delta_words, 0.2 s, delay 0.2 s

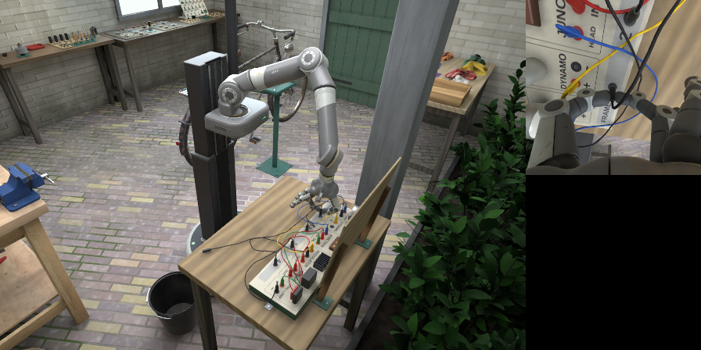R 254 978 1080, -2 100 1, -89 -2 46, 6, tips 0 -17 156, 30 118 162, 0 12 159, -30 118 162. Base. Camera 1039, 0 59 81, 100 -1 0

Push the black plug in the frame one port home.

R down 7 close 6t500519489i500487508m500471480r500490507 B500500500
